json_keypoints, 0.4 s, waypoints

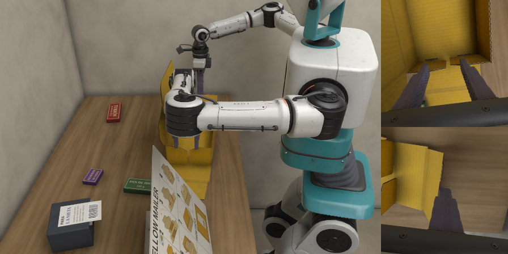R 505 -329 94, 0 6 -100, 17 -98 -5, 0. L 447 41 90, 3 -7 -100, -98 -17 -1, 59. Base. Camera 110 992 804, 27 -80 -54, -95 -30 -3
{"right": {"points": [505.4, -335.9, 213.8, 503.4, -319.5, 94.6, 506.7, -339.2, 93.5]}, "left": {"points": [444.2, 49.9, 209.2, 408.5, 34.1, 89.1, 486.2, 47.8, 90.1]}, "base": [0.0, 0.0, 0.000]}

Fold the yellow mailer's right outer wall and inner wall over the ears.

{"right": {"points": [490.8, -262.3, 272.0, 482.5, -211.4, 159.5, 492.4, -269.6, 148.5]}, "left": {"points": [445.3, 50.3, 199.7, 408.0, 34.9, 79.9, 486.5, 48.4, 80.2]}, "base": [-0.5, 0.0, 0.000]}
